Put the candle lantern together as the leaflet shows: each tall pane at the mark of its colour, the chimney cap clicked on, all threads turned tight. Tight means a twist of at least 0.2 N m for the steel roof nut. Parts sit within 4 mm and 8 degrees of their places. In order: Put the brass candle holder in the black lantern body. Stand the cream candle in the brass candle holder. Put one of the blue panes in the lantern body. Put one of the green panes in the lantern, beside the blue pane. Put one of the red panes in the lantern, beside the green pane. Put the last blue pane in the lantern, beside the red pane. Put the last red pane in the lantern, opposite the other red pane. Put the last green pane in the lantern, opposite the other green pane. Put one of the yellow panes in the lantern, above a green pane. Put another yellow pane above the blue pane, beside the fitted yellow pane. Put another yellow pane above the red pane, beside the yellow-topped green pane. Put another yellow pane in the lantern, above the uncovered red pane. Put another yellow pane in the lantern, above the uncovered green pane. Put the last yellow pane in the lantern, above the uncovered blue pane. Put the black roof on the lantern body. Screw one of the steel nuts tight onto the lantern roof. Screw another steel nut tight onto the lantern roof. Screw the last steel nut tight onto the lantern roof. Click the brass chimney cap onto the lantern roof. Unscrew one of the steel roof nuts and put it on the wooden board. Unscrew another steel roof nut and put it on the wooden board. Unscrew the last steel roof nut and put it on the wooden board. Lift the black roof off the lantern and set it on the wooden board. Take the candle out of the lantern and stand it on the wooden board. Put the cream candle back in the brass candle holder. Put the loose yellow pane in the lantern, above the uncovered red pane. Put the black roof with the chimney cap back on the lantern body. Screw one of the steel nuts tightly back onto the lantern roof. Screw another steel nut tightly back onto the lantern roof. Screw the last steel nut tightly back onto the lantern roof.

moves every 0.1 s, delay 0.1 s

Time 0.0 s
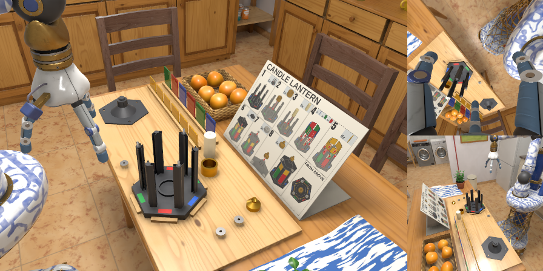C538 R442602378500600500421500562142t500418647i571541647m429541647e361536371

hold
B502501500
B509505500
B517511500
B525516500
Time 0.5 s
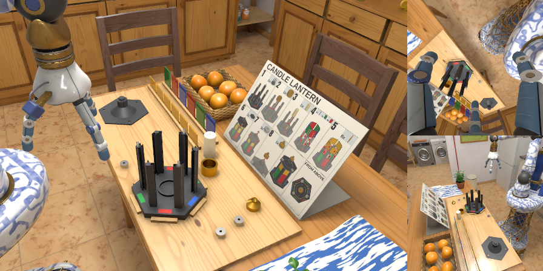C538 R442602380500600501421500562142t500418647i571541647m429541647e361536373

B532520500
B538523500
B542526500
B546528501
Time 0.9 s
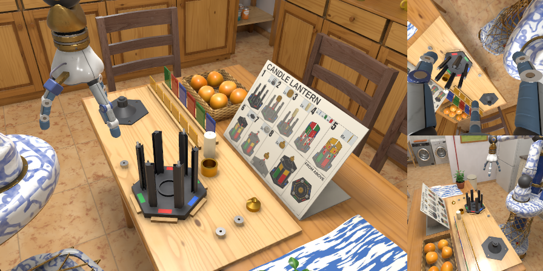C538 R444602398500600501421500562142t500418647i571541647m429541647e363536389

B547529501
B547529500
B545527500
B541525500
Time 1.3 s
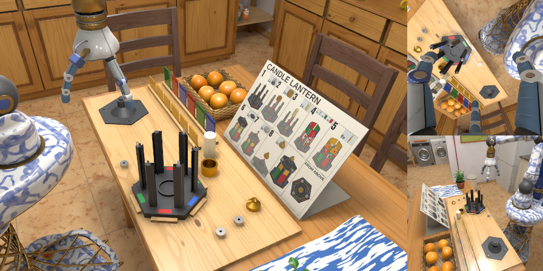C538 R447602423500600500421500562142t500418647i571541647m429541647e365536413

B536522500
B530519500
B523514500
B514509500
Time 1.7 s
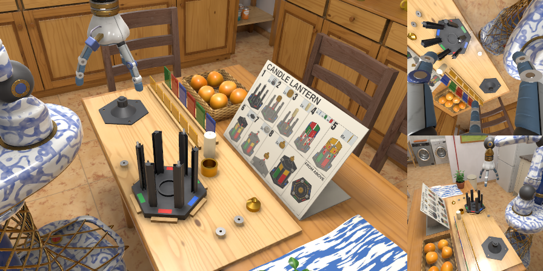C538 R449602440500600500421500562142t500418647i571541647m429541647e368536432

B506504500
hold
hold
hold
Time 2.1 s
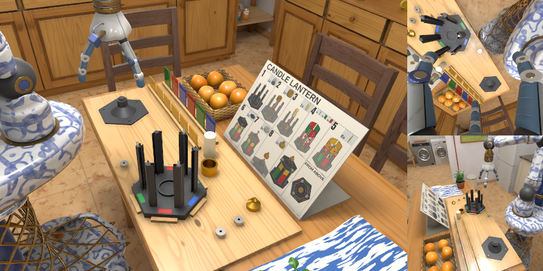C538 R449602443500600500421500562142t500418647i571541647m429541647e368536436

hold
hold
R506503500500501500500t500503500i498499500m502499500
R513507500500503500500t500508500i493496500m507496500
R523512501500511500500t500512500i490494500m510494500
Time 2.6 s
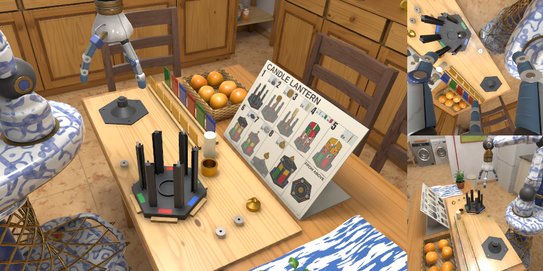C538 R451603443500600501422500563142t500420647i570540647m431540647e369536437

R531516501500521500500t500511500i491495500m509495500
R533517501499530499500t500508500i491495500m509495500
R531516501499536499500t500506500i491495500m509495500
R529515500500539499500t500505500i491495500m509495500
